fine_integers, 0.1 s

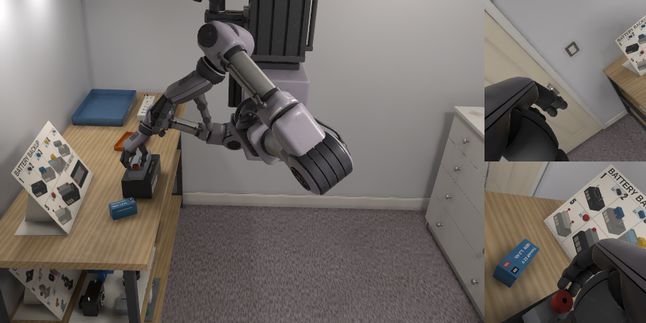R 489 -335 151, -2 0 -100, 85 52 -2, 34, tips 15 23 124, 23 73 125, 5 71 125, -11 40 61, -27 38 56. L 220 311 642, 0 0 -100, -100 0 0, 96, tips 15 12 123, 26 -105 124, 5 -106 125, -16 -106 122, -40 -102 103. Base. Camera 111 1267 1099, -2 -87 -50, -100 1 4
48869,-33458,15143,-15300,-27284,170,3428,1466,2262,12381,2279,7252,12500,500,7129,12472,-1138,3982,6146,-2717,3787,5565,22019,31056,64242,22213,-22212,6,9600,1500,1196,12309,2592,-10542,12444,500,-10618,12530,-1611,-10632,12169,-3972,-10202,10319,0,0,0

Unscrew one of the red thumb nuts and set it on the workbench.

48936,-33372,15243,-21649,-22786,100,3444,1458,2204,12375,2279,7152,12500,500,7199,12480,-1138,3982,6546,-2738,3770,5891,22022,31071,64249,22218,-22219,-9,9600,1500,1194,12310,2592,-10540,12445,500,-10616,12531,-1611,-10632,12169,-3972,-10201,10319,-1,6,-3
